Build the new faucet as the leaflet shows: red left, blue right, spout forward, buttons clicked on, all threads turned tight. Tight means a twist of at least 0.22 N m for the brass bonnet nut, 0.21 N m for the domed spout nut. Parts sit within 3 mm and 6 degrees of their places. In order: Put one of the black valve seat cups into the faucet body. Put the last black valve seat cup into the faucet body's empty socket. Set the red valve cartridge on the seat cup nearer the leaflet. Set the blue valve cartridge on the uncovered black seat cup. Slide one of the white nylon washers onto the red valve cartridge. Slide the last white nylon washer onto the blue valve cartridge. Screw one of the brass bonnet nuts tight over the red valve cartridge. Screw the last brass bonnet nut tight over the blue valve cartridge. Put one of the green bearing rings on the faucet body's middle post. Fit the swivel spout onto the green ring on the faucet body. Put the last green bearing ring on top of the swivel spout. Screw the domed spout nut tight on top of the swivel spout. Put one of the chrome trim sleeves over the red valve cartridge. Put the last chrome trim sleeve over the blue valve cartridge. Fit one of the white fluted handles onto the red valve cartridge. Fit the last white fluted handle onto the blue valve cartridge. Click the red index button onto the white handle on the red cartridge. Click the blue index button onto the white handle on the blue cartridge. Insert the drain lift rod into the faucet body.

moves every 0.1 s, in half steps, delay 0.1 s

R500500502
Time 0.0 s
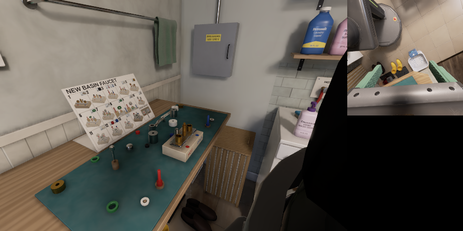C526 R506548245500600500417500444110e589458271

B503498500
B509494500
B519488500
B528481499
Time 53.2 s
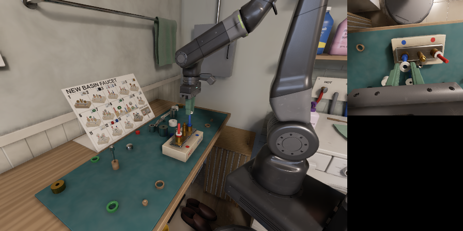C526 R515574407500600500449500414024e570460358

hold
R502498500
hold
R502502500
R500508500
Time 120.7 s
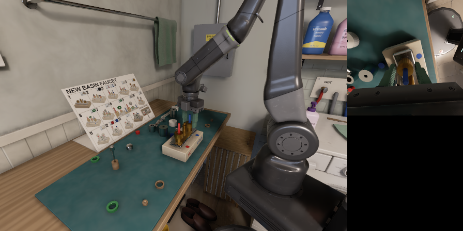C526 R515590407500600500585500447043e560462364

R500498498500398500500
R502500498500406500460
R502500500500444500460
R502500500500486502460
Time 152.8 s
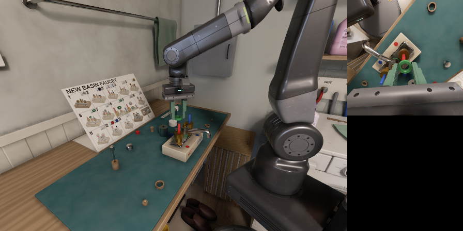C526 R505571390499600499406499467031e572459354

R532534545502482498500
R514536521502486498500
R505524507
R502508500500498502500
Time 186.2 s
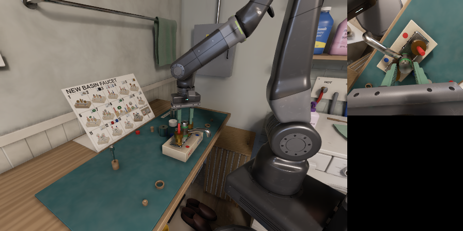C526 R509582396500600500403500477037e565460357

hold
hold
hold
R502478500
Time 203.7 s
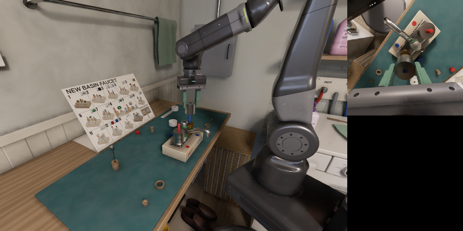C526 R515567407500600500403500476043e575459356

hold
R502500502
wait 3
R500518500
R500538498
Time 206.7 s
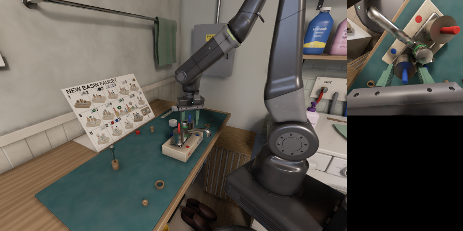C526 R515587407500600500403500476051e562462363

R502442498
R500440502500500500506
R490452521
R480470544
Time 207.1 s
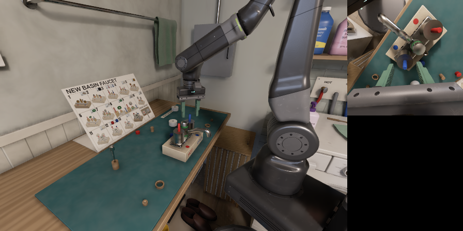C526 R515575409500600500403500476051e568460359

R469496569
R462516585
R459532589
R460538585
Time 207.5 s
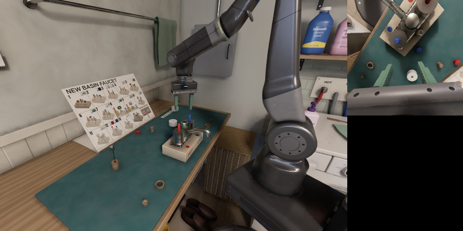C526 R507578426500600499403500476057e556464370

R462544581
R467550577
R471556568
R475560554
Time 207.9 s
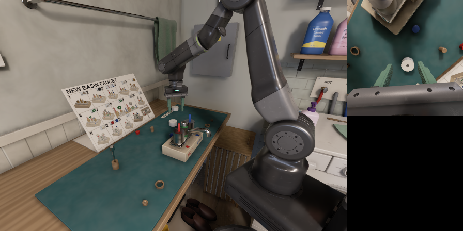C526 R499589442500600499403500476057e543473385

R485554535
R495542516
R500522504
hold
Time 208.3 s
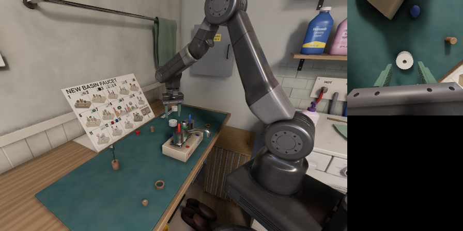C526 R496598448500600500403500476057e537479391

hold
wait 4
R502498496
hold
hold
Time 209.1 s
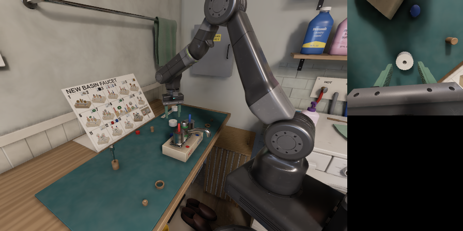C526 R496598447500600500403500476057e537478391

hold
R502514500
R504530502
R504538500
R502536500
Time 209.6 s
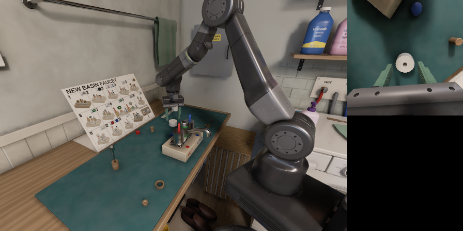C526 R497604448500600500403500476057e535481393

R502530498
R502522500
R502510498
hold
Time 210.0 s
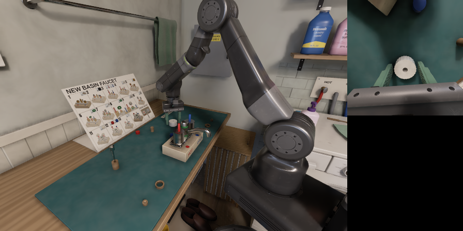C526 R497609448500600500403500476057e533483395

hold
R502498500500500500460
R502500500500500500460
R500500498500500500460
hold
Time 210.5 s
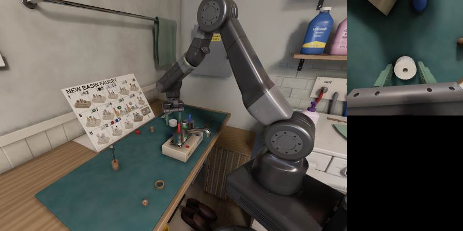C526 R497609448500600500403500476046e533483395

R502498498500500500460
R502498500500500502490
R502498500502500502490
R502498500502500500490
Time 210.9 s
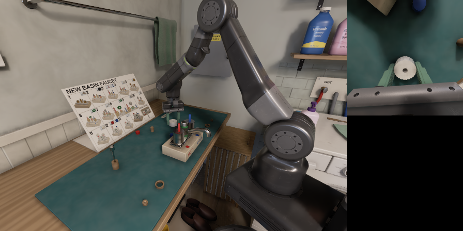C526 R497609448499600500403499476046e533483395

R502498498
hold
hold
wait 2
R502476496
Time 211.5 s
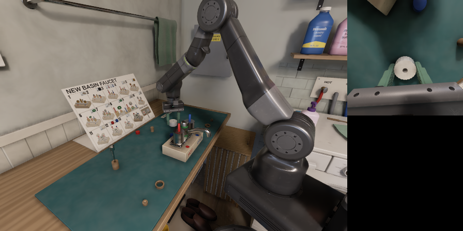C526 R497609448500600500403500476046e533483395

R503452490
R505432472
R505420452
R506418434
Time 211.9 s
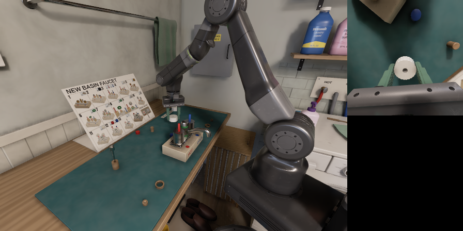C526 R497596442500600501403500476046e540475386

R510426421
R510436413
R511442409498500500500
R509448404
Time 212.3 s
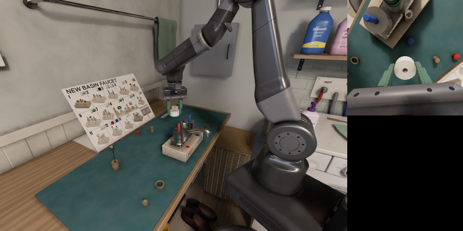C526 R499581423500600501403500476046e551466371

R509454400
R512460399
R512466399
R511472401
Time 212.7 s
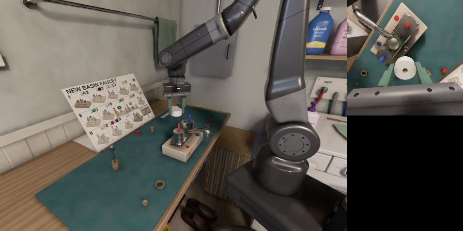C526 R501572402500600501403500476046e564461358

R509482406
R507498428
R504512454
R502512480
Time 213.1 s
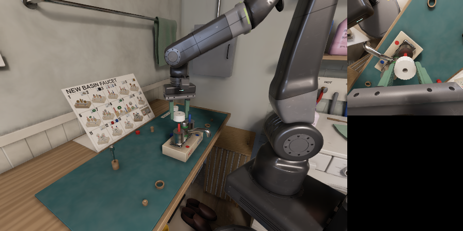C526 R503571386500600500403500476046e571459353

hold
hold
hold
hold
hold
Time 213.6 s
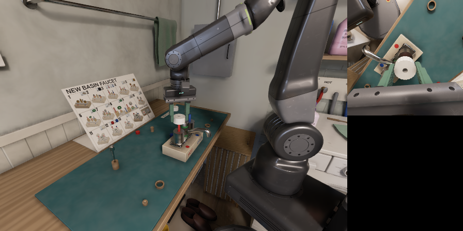C526 R503572385500600500403500476046e571459353

hold
R500500502
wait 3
R502506500
R502512498
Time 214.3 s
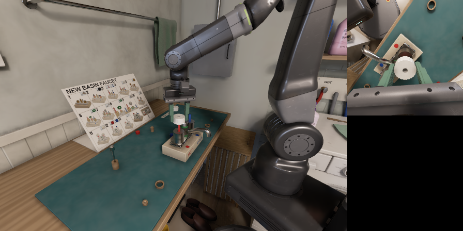C526 R502572385500600500403500476046e570459353

R502516498
R502520500
R502528500
R502534500
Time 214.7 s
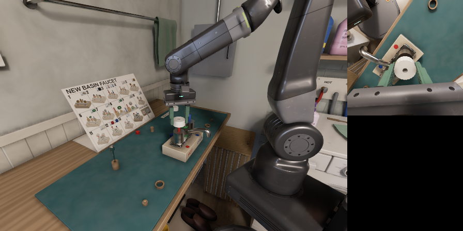C526 R503577385500600500403500476046e567460354

R502528500
R502520500
R502510500
hold
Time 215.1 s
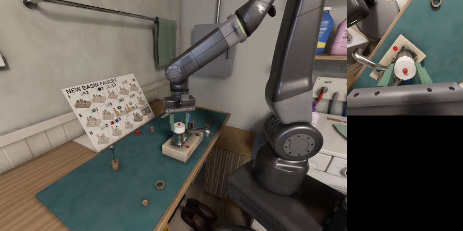C526 R503583385500600500403500476046e563461355

hold
R502500500500500500510
R500500500500500500509
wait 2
R502500500
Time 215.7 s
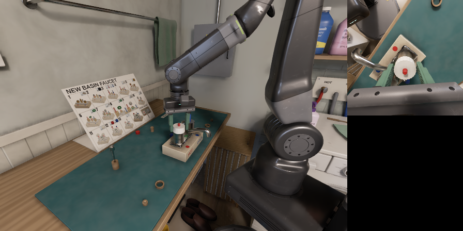C526 R502583385500600500403500476056e563461355

hold
hold
hold
R502478500
R502456504
